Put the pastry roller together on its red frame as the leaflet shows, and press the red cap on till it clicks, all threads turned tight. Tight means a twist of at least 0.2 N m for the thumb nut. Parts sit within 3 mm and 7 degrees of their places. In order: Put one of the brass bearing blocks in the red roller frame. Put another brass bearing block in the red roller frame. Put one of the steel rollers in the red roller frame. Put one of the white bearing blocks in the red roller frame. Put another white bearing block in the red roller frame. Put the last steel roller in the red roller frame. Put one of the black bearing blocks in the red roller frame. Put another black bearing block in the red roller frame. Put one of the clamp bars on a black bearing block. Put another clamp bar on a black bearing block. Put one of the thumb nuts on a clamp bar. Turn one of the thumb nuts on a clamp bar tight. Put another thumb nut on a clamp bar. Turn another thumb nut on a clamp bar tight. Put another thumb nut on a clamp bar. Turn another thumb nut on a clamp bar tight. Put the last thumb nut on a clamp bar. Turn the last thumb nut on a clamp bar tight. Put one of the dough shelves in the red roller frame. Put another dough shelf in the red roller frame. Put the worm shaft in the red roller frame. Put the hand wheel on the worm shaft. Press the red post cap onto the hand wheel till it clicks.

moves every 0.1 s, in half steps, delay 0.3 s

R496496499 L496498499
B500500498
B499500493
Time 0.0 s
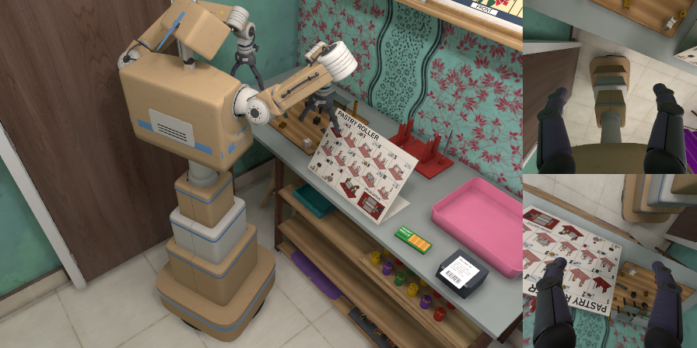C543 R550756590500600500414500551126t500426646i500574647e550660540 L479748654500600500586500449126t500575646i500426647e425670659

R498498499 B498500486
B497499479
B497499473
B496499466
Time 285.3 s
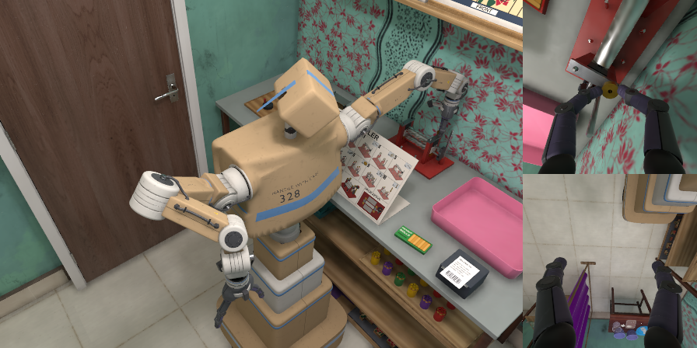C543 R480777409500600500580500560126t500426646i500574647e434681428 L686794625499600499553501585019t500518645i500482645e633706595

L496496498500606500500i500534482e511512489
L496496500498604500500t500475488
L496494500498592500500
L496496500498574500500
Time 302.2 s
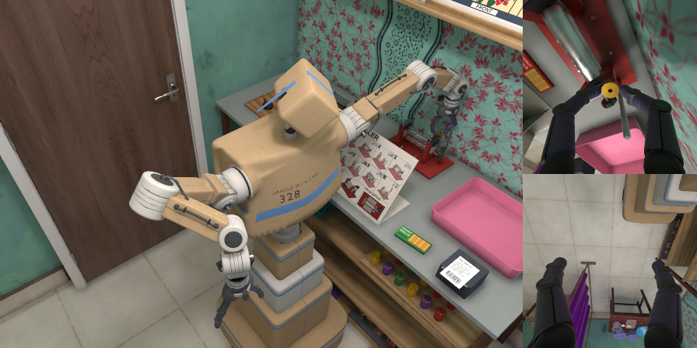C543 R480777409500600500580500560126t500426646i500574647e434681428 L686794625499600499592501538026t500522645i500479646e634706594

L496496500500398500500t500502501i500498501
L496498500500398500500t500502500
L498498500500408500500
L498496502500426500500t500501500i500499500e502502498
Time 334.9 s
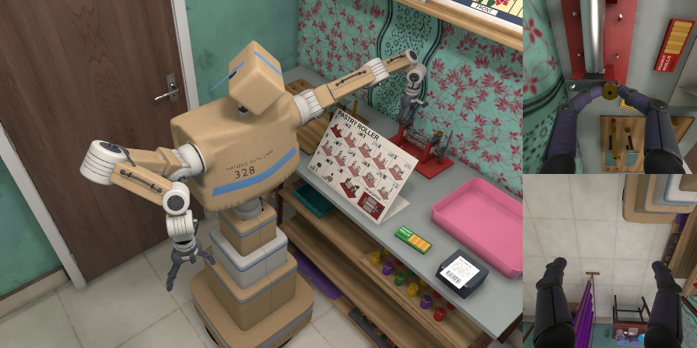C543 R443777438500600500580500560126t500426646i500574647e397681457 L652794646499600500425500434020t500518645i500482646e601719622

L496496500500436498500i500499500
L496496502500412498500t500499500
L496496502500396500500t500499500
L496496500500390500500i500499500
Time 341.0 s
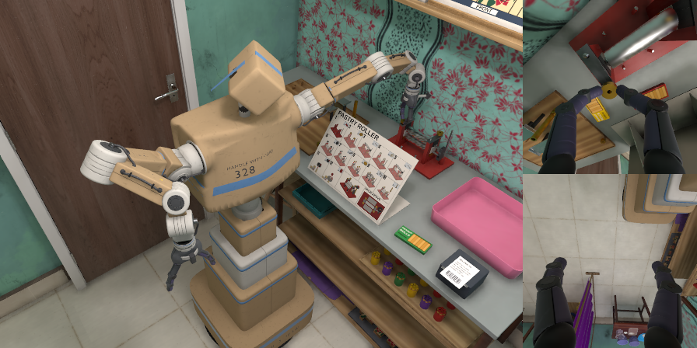C543 R443777438500600500580500560126t500426646i500574647e396682457 L652794646500600500488500401019t500517645i500482646e602712617

L494496502500616500500e497520514
L496496500500614500500t500484494i500524489e497512510
L496496500500612500500t500485494
L496496502500598500500
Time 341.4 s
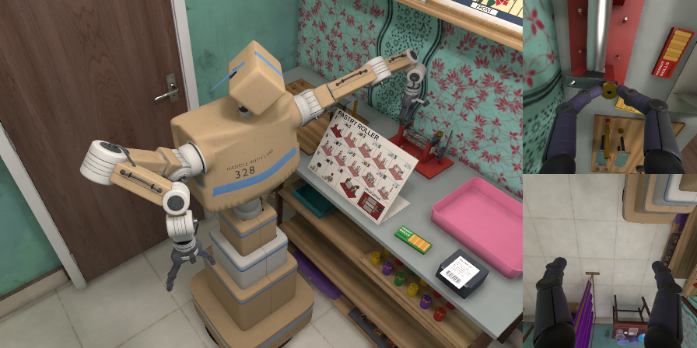C543 R443777438500600500580500560126t500426646i500574647e396682457 L652794646500600500418500443019t500517645i500482646e602717620

L496496502500582500500t500485494i500522490
L496496500500550500500t500486494i500521491
hold
hold
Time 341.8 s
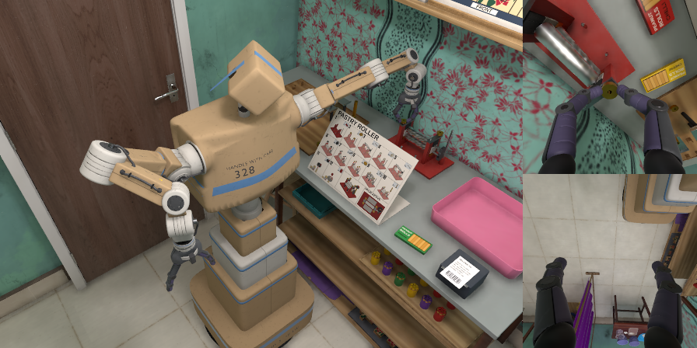C543 R443777438500600500580500560126t500426646i500574647e397681457 L652794646500600501400500509019t500518646i500482646e601720623

L496496500498496500500t500489496i500516494
L496496500500490500500t500496499i500506498
L496496500500464500500t500501500i500499500
L498496500500434500500t500503500i500497500
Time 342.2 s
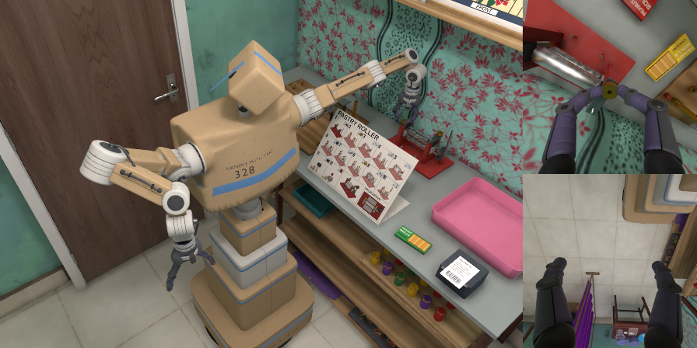C543 R443777438500600500580500560126t500426646i500574647e397681457 L652794646500600501405500531019t500518645i500482646e600722625

L498496502500410500500t500504500i500496500e508468475
L498496502500394500500
L496496500500388498500
L496496500502388498500t500501500
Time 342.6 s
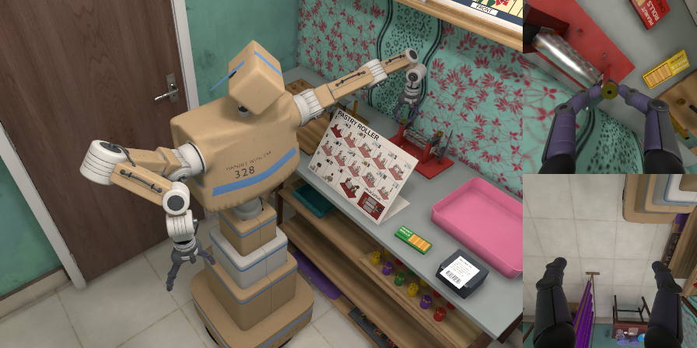C543 R443777438500600500580500560126t500426646i500574647e397681457 L652794646499600500400499497025t500521646i500479646e601719622

L498494502502388500500t500501500
L498494502500388500500t500502500i500499500
L496496500500390500500
L498496500502390500500
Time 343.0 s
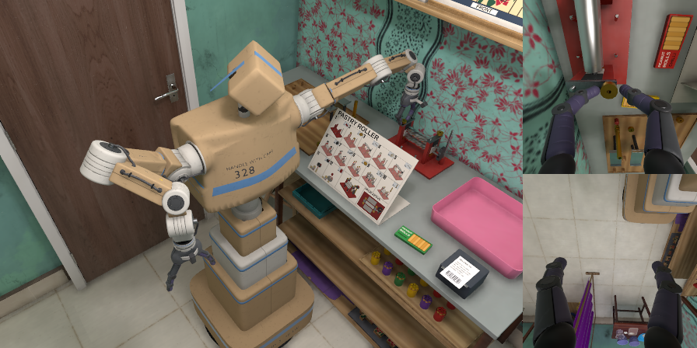C543 R443777438500600500580500560126t500426646i500574647e397681457 L652794646500600500428500431029t500523646i500477646e602713618

L498496500502388498500
L498496502502388498500
L496496502500390500500
L496496500500388500500
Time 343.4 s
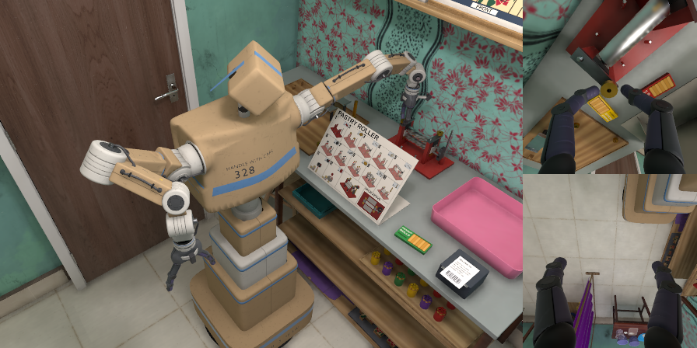C543 R443777438500600500580500560126t500426646i500574647e397681457 L652794646499600499503499400032t500525646i500476646e601708617

L498496500502390500500
L498496500502388500500
L498496500500388500500
L496496502500388500500
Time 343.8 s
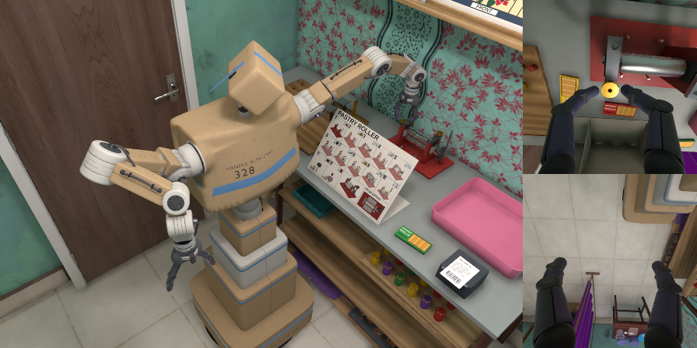C543 R443777438500600500580500560126t500426646i500574647e397681457 L652794646500600499583500444032t500525646i500476646e599704618

L496496502502388500500
L498496500502386500500
L498496500500390500500
L498496500500390500500
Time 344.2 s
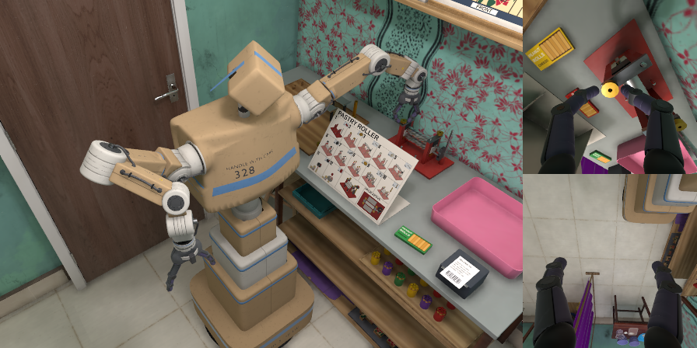C543 R443777438500600500580500560126t500426646i500574647e397681457 L652793646500600499599500514032t500525646i500476646e598703619

L496498500502386500500
L496498502502390500500
L498496502500402500500
L496496500500418500500
